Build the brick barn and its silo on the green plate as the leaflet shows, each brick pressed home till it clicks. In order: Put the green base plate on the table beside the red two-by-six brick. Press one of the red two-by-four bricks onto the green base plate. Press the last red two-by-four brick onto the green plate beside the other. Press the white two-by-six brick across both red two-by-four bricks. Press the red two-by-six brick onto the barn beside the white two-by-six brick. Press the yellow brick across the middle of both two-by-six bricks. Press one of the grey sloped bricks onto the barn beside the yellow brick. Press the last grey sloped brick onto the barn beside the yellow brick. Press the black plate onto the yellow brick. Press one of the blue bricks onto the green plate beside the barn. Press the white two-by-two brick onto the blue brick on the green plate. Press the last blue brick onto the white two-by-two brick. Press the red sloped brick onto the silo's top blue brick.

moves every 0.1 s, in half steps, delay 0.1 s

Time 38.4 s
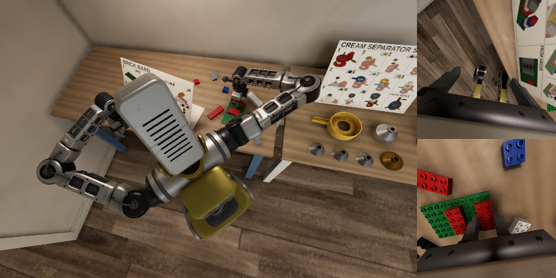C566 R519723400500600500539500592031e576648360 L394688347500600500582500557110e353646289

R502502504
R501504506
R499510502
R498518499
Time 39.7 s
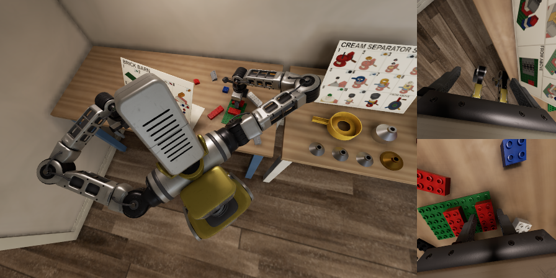C566 R520725400501600500539499592046e576648360 L394689347500600500582500557110e353646289

hold
R500496500
R500484500
R502468501500502500500
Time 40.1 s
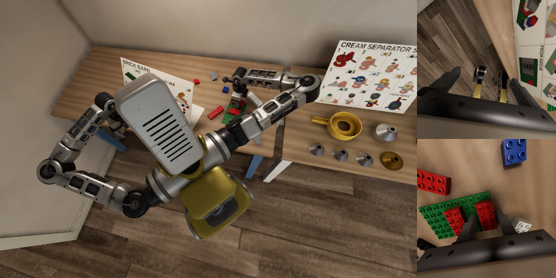C566 R520724400501600500539500592046e576648360 L394688347500600500582500557110e353646289

R512450504500508500500
R529440508499516502505
R554452514500532500500
R575472518500546500508
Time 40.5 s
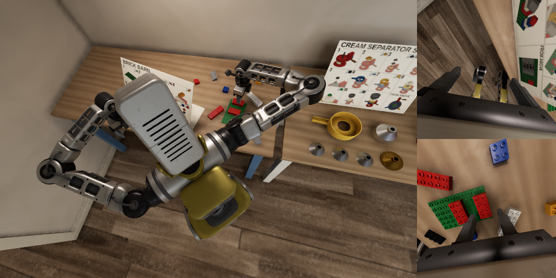C566 R524713401500600500547500588051e577644356 L394688347500600500582500557110e353646289

R582492519500554500500
R575504518500552500500
R552516512500540500500
R530522506500526500500
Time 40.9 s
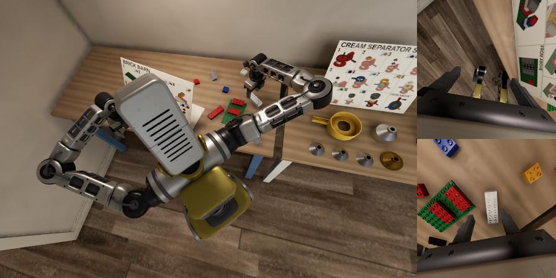C566 R540712405500600500576500565055e578638347 L394688347500600500582500557110e353646289

R513516502500514500500e502506501
hold
hold
hold
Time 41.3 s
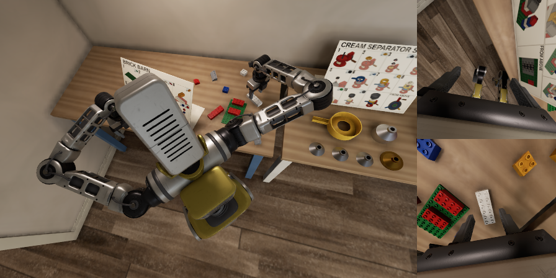C566 R543715405500600500582500558055e578638346 L394688347500600500582500557110e353646289

hold
R500520500
R500540500
R498546499
R500540500
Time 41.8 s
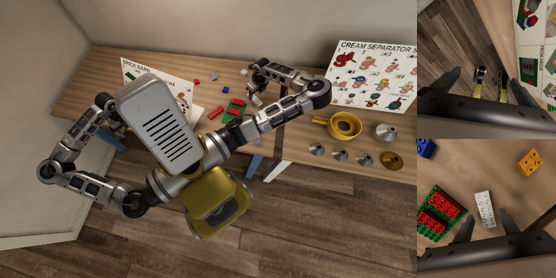C566 R543720405500600500581500558055e578639347 L394688347500600500582500557110e353646289

R500528500
R500518500
R500508500
hold
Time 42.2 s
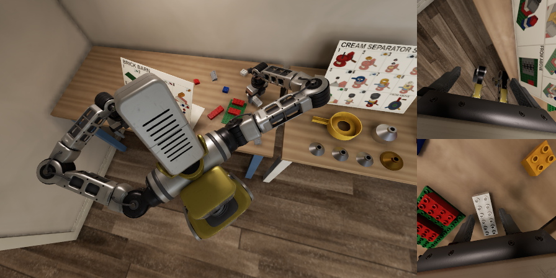C566 R543725405500600500581500558055e578640350 L394688347500600500582500557110e353646289

hold
R500500500500500500460
R500502500500500500460
R500502500500500500462
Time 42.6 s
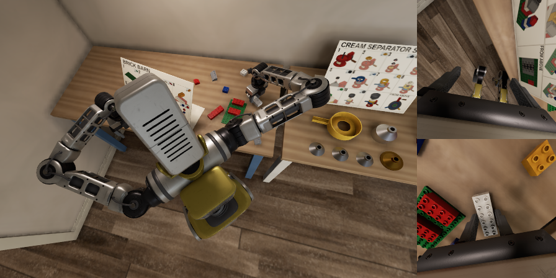C566 R543725405500600500581500558031e578640350 L394688347500600500582500557110e353646289

hold
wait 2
R500486500
R498468499500504500500
R485450494500516500500
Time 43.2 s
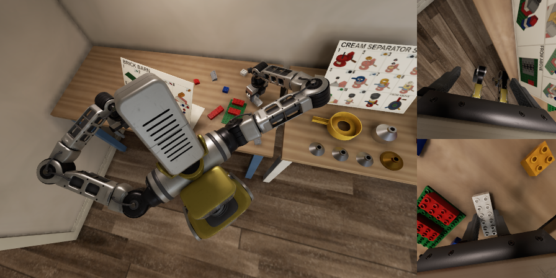C566 R542724405500600500582500558031e578640350 L394688347500600500582500557110e353646289

R469442488500532500500
R449450482500550500500
R434466476500564500500
R424482473500570500500e493504527
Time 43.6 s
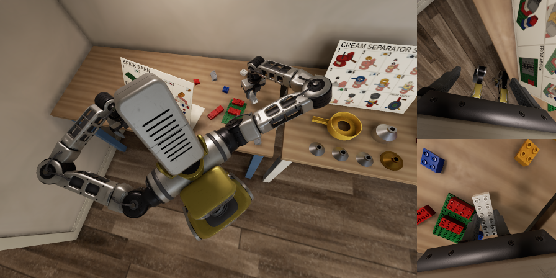C566 R536714403500600500592500538031e577637347 L394688347500600500582500557110e353646289

R422494472500572500500
R425506472500570500500
R431514473499566502500
R451520483499552502500
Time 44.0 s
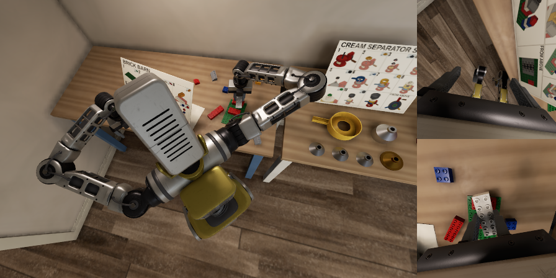C566 R518712396501600500598499482031e575638354 L394688347500600500582500557110e353646289

R472522490499534502500
R488516496500518500500
hold
hold
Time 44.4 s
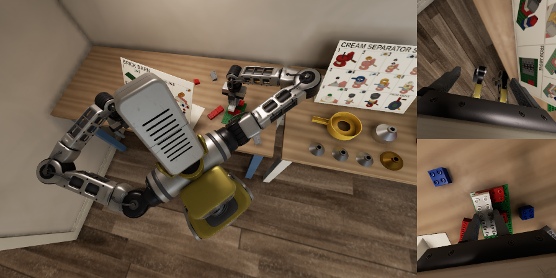C566 R513716394500600500592500461031e574642361 L394688347500600500582500557110e353646289

hold
R500510500
R500520500502498501500
R502516501
R500506503
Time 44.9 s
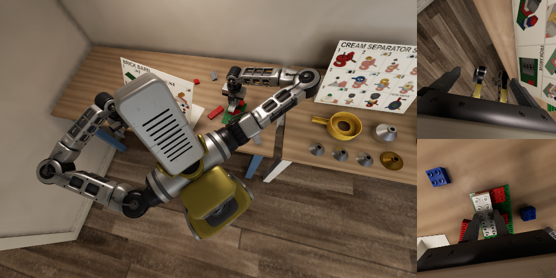C566 R513718394500600500592500462031e574642361 L394688347500600500582500557110e353646289

hold
R497502500
R497502498
R501502496
